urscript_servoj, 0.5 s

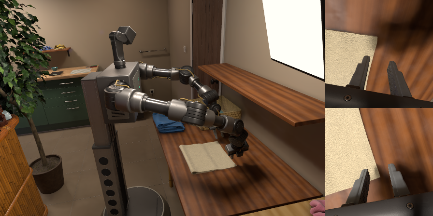R joints 85 22 -122 56 -32 28 -141, 684 -197 72, 13 46 -88, 97 12 21, 34. L joints 88 -5 -124 58 -53 4 79, 642 29 67, 21 -4 -98, 96 17 20, 32. Torso joints 796. Base. Camera 339 -1200 822, -5 92 -40, 100 2 -6
servoj([1.4807, 0.3905, -2.1252, 0.9771, -0.5615, 0.4957, -2.4635]) # right
rq_move(176) # right
servoj([1.5353, -0.0878, -2.1589, 1.0158, -0.9234, 0.0782, 1.3766]) # left
rq_move(180) # left
set_torso([0.796])
set_base([0.000, 0.000, 0.0000])

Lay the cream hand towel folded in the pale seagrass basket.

servoj([1.4831, 0.4346, -2.0163, 1.1281, -0.6833, 0.2518, -2.1123]) # right
rq_move(166) # right
servoj([1.5443, -0.0799, -2.1397, 1.0601, -0.9564, 0.0846, 1.3988]) # left
rq_move(170) # left
set_base([0.000, 0.000, 0.0001])
